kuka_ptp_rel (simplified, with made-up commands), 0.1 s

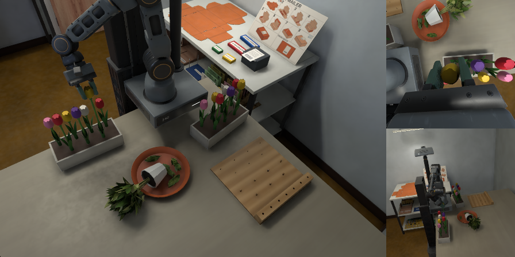R joints 106 -2 126 34 71 -123, 77 -312 330, 56 2 -83, 2 -100 -1, 33. Torso joints 516. Base. Camera 895 -476 1058, -49 41 -77, 59 81 5

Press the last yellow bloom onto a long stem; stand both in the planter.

PTP_REL {A1 -0.01, A2 0.29, A3 0.27, A4 0.11, A5 -0.46, A6 -0.33}
GRIP(27.1)
